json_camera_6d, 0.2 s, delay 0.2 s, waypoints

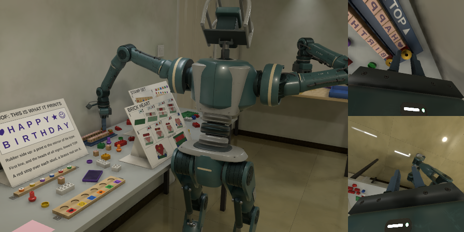R 625 -144 1645, -3 96 28, 6 28 -96, 31. L -407 65 1925, -3 96 27, -29 -27 92, 27. Base. Camera 633, 2 -96 -27
{"right": {"position": [0.625, -0.144, 1.645], "rotation": [0.998, 0.009, 0.065, 0.060, 0.280, -0.958], "gripper": 0.031}, "left": {"position": [-0.407, 0.065, 1.925], "rotation": [-0.957, 0.048, -0.287, -0.289, -0.270, 0.919], "gripper": 0.027}, "base": [0.000, 0.000, 0.000]}

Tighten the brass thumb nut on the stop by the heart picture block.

{"right": {"position": [0.626, -0.143, 1.644], "rotation": [0.998, 0.007, 0.060, 0.056, 0.280, -0.959], "gripper": 0.031}, "left": {"position": [-0.407, 0.065, 1.926], "rotation": [-0.714, 0.163, -0.681, -0.700, -0.213, 0.682], "gripper": 0.032}, "base": [0.000, 0.000, 0.001]}
